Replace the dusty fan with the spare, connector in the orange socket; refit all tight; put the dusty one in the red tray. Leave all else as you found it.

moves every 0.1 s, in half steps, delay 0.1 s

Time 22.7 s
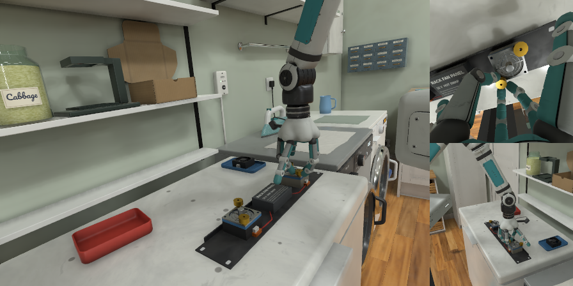C514 R551564406500600500590500455017t500484646i611464630m510513646r490514646l389464630e577415357

R502496498500426500500i494502505l506502505
R502496498500402500500t500512493i494502505m493491494r507491494l506502505
R502496498500396500500t500513492i494502504m492490493r508490493l506502504
R502496498500396502500i494502504l506502504
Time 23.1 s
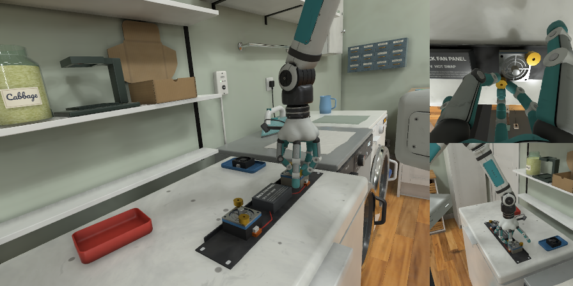C514 R551564405500600500600500501016t500484645i604466637m510513646r490513646l396466637e577415357

R504496498500396502500i493502504l506502504
R504496500500396500500i493502504l507502504
R502496500500398500500i493502504l507502504
R502496498500398500500i493502503l506502503
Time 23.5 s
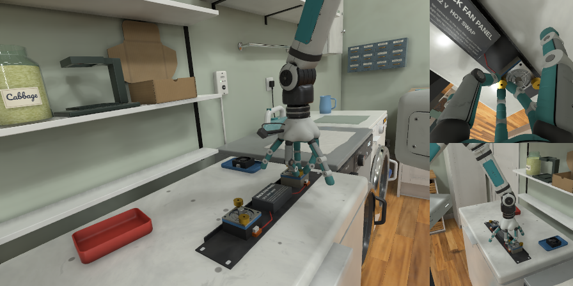C514 R551564406500600500569500573015t500485645i596469641m509513645r491513646l403469641e577415357

R502496498500396500500i495502503l505502503
R502496498500396500500
R502496498500396500500
R502496498500396500500
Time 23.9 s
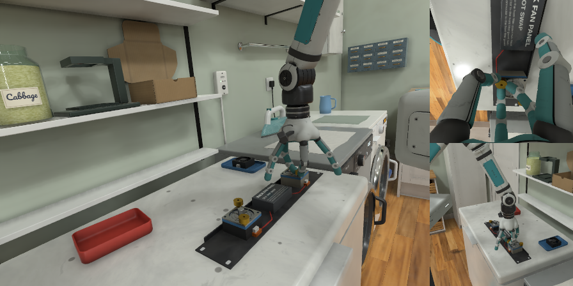C514 R551564405500600500496500600015t500485645i590471645m509513645r490513646l410471645e577415357

R502496498500398500500
R504496500500398502500
R504496500500396502500m494489494r510491493
R502496498500396500500
